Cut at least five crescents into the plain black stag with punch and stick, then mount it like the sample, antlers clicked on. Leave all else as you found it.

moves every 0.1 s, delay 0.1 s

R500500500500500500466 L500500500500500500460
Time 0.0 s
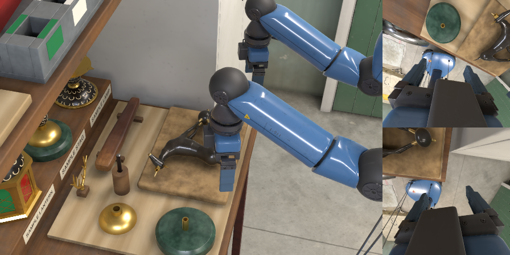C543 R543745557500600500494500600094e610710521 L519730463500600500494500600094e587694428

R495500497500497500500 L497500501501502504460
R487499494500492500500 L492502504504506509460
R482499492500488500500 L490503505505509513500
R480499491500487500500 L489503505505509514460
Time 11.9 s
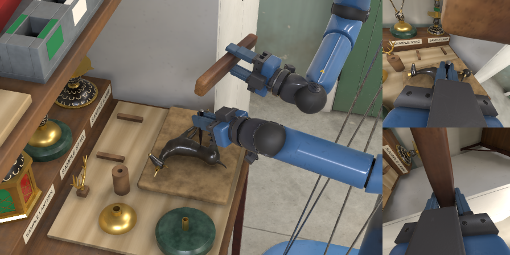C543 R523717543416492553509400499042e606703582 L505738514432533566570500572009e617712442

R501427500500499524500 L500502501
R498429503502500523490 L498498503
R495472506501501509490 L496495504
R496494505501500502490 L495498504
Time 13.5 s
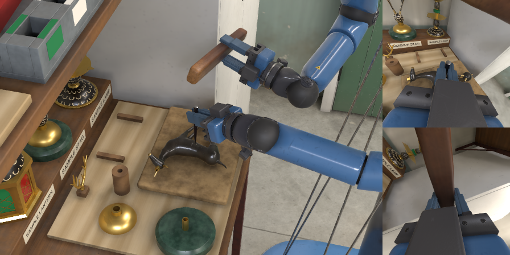C543 R519706546418481554522403500038e611702579 L501737517432533566570500572009e613712444

R500509499500500497500
R497558499500500480500 L500503500
R496590500500500468500
R499516501500500494500
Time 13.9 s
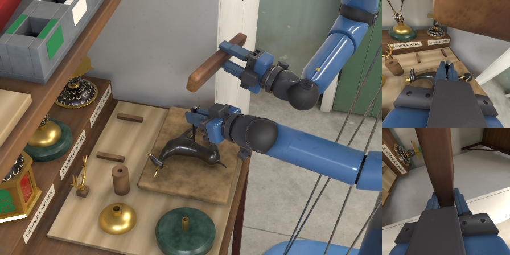C543 R519716546416492554509400499038e611703579 L501737517432532566570500572009e612712444

R501429500500500523490 L500502501
R497428501502500522490 L498498502
R493470504502500509490 L496495502
R495493503501500502490 L495498502
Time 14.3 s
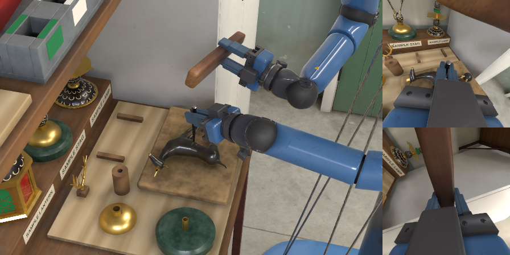C543 R518707546418483554521402501038e612702579 L500737517432533566570500572009e612712445

L495504502
hold
R500508500500500497500
R497557500500500480500
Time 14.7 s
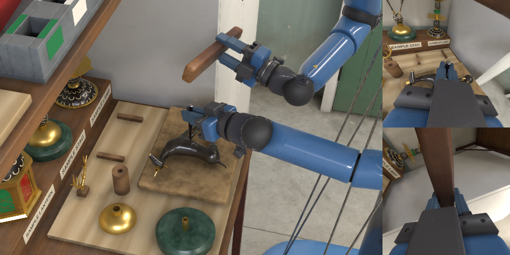C543 R517705547418481554523403500038e613702578 L498737518432533566570500572009e610712445

R496591500500500468500 L500503500
R499516500500500494500
R501428499501499523490 L500502500
R497429501502500522490 L498498501
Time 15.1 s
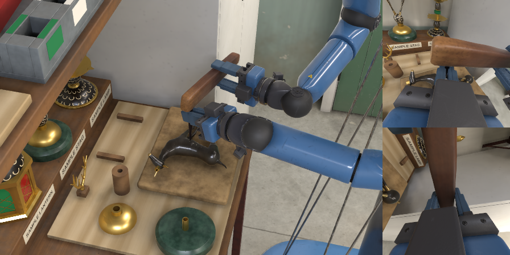C543 R516723547416498554503400502038e612703577 L498737518432532566570500572009e610711445

R493471504501500509490 L496495502
R494492503501500502490 L494497502
L495504502
hold
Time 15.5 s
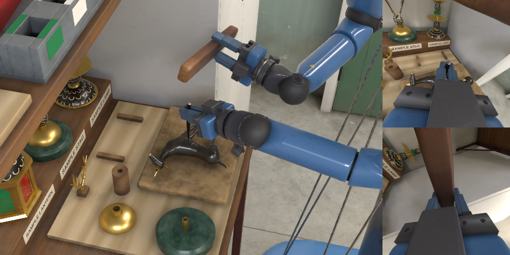C543 R514705548418481554522403500038e615703575 L497736519432533566570500572009e609711446

R501509499500500497500 L501503500
R498558499500500480500
R496590500500500468500
R499515501499500494500 L500503500
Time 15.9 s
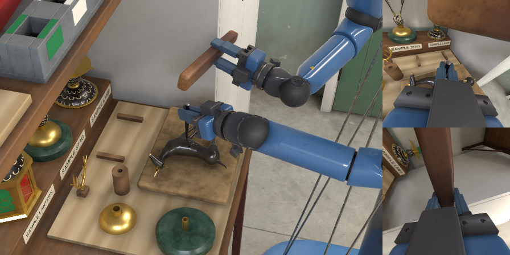C543 R514716548416492554509400499038e614703575 L496737519432532566570500572009e608711446

R501429500500499523490 L500502500
R498429501502500523490 L498498501
R494471503502500509490 L496495501
R494493502501500502490 L495498501
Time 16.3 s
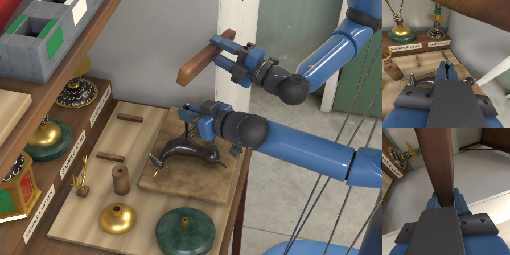C543 R513706549418483554521402501038e615703574 L496737519432533566570500572009e608711447

L495504501
R500499500 L497504501
R500509500500500497500 L500503500
R498558500500500479500
